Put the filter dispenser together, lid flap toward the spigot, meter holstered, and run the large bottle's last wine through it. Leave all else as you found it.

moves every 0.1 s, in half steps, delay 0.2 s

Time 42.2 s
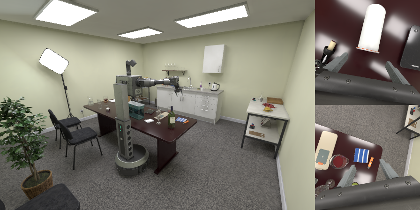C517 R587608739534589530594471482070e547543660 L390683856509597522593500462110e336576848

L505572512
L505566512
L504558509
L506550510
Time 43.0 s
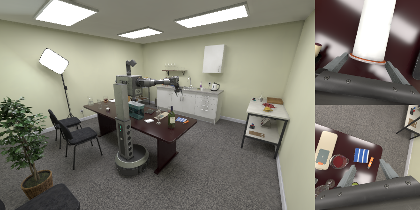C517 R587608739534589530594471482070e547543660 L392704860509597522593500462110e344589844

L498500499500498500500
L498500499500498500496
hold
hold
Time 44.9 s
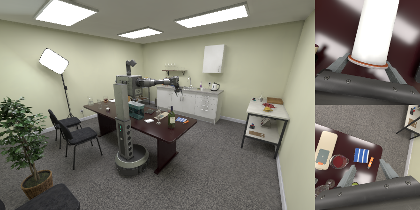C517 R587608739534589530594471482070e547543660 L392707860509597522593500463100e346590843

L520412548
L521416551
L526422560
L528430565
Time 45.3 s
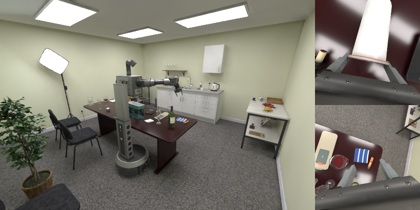C517 R587608739534589530594471482070e547543660 L395695866509597522593500462100e344584846

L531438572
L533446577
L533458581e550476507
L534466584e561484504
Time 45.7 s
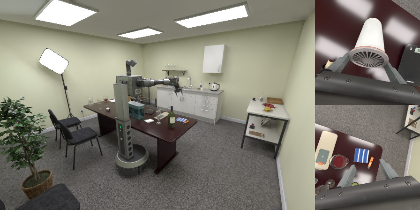C517 R587608739534589530594471482070e547543660 L400682879509597522593500462100e347576849

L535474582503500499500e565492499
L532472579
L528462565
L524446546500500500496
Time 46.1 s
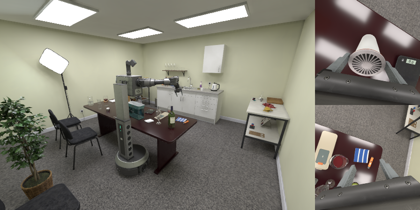C517 R587608739534589530594471482070e547543660 L406676895509597522592500462099e358573850

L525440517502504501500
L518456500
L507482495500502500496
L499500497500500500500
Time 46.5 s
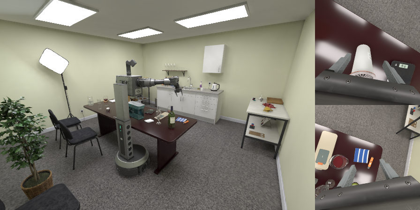C517 R587608739534589530594471482070e547543660 L412665902510597523592500460093e366567850

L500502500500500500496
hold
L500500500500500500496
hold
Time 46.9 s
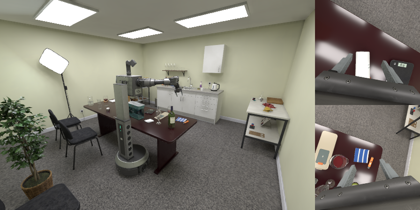C517 R587608739534589530594471482070e547543660 L412665902510597523592500460085e366567850

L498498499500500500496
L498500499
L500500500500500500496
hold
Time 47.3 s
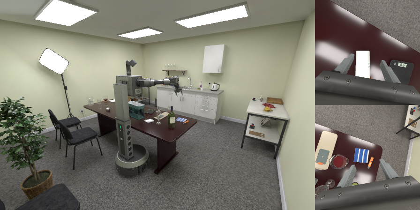C517 R587608739534589530594471482070e547543660 L412665902510597523592500460077e365567850

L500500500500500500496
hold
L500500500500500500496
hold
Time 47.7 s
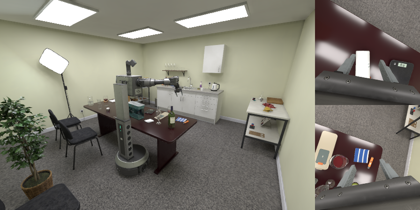C517 R587608739534589530594471482070e547543660 L412665902510597523592500460069e366567850

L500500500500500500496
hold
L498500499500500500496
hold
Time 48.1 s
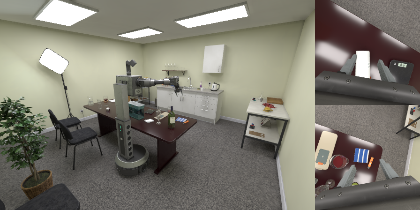C517 R587608739534589530594471482070e547543660 L412665902510597523592500460061e366567850

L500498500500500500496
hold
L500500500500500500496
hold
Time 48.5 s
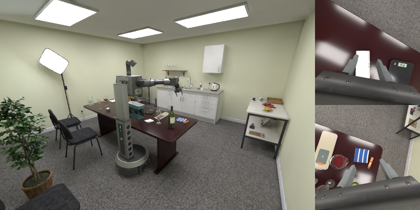C517 R587608739534589530594471482070e547543660 L412665902510597523592500460053e366567850

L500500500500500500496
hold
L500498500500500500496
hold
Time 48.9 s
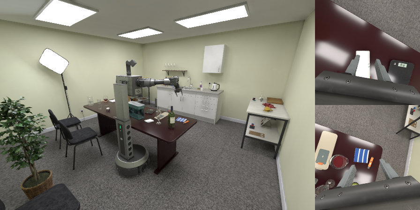C517 R587608739534589530594471482070e547543660 L412665902510597523592500460045e366567850

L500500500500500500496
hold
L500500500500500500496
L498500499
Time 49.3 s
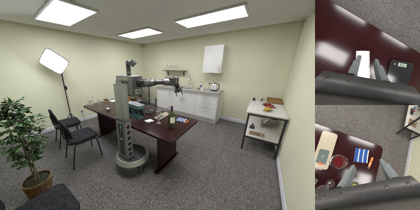C517 R587608739534589530594471482070e547543660 L412665902510597523592500460037e366567850

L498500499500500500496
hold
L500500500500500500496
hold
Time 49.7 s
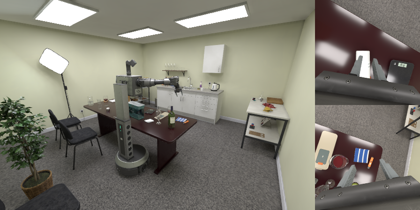C517 R587608739534589530594471482070e547543660 L412665902510597523592500460029e366567850

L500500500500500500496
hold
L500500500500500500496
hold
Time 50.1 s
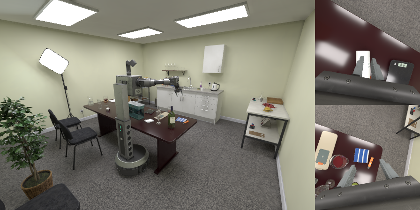C517 R587608739534589530594471482070e547543660 L412665902510597523592500460021e366567850

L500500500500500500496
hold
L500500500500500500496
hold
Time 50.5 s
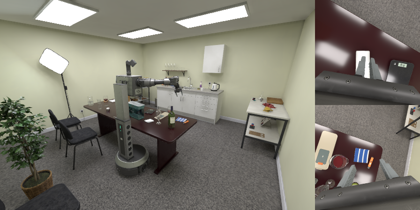C517 R587608739534589530594471482070e547543660 L412665902510597523592500460013e366567850

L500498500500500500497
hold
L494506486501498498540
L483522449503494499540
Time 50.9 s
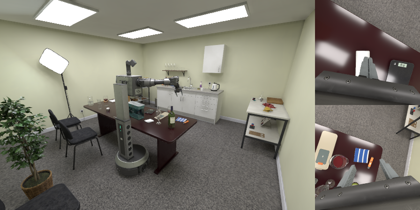C517 R587608739534589530594471482070e547543660 L412665902510597523592500460001e366567850

L473538415505488498540
L468542399506486496540
L468544399506486496540
L469542402505486498540
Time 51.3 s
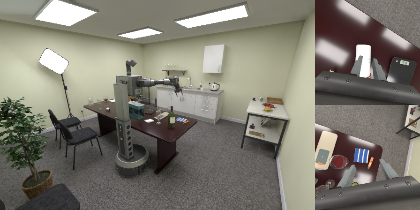C517 R587608739533589530594471482070e547543660 L409670891509596526594500465036e358568851

L473542406505488498540
L474538413505488498540e477524493
L474534422505490498500
L476532427503490499500
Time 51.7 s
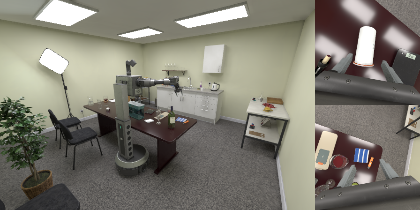C517 R587608739534589530594471482070e547543660 L403678873508595531596500474092e348574850

L480528438503492499500
L489516463
L496506487
hold
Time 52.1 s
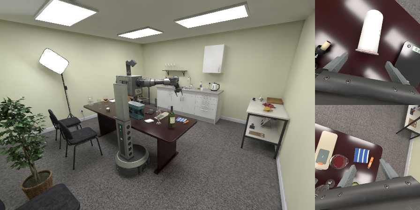C517 R587608739534589530594471482070e547543660 L399684860507594534598500480110e345579848

hold
L504526511
L504554518
L504570522499500502500
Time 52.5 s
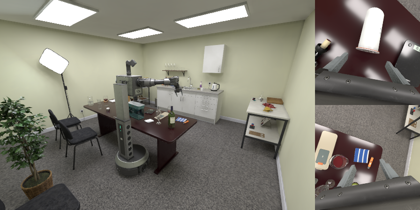C517 R587608739534589530594471482070e547543660 L399685860507594534598500480110e345580848

L506566523
L507560521
L504554518
L503546517
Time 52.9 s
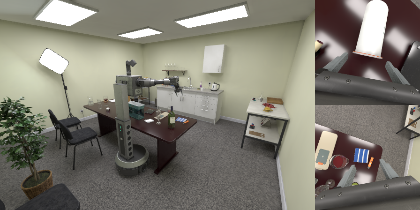C517 R587608739534589530594471482070e547543660 L400697864506594533598501480110e349586845

L503540513
L502526510
hold
hold
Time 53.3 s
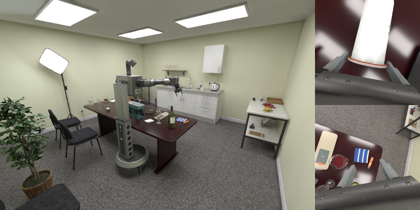C517 R587608739534589530594471482070e547543660 L401706866506594533598501480110e353592843

L498498499500500500496
hold
hold
L500500500500500500496
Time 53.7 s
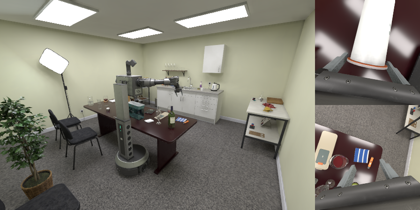C517 R587608739534589530594471482070e547543660 L401707867506594533598501480108e354593842

hold
L500500500500500500496
hold
L500500500500500500496
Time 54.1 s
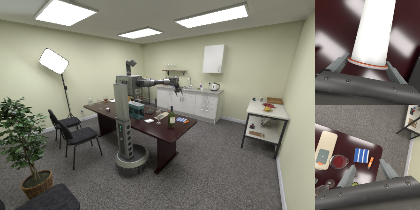C517 R587608739534589530594471482070e547543660 L401707867506594533598501480099e354593842

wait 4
L503472513501500498505
L505446525e490460520
L509426540e487446525
L509426540e494450521
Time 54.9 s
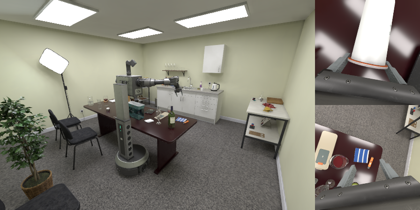C517 R587608739534589530594471482070e547543660 L401702869507594533598500480099e353590844

L508430547e495456518
L511434550e501458516
L511442557
L512448560
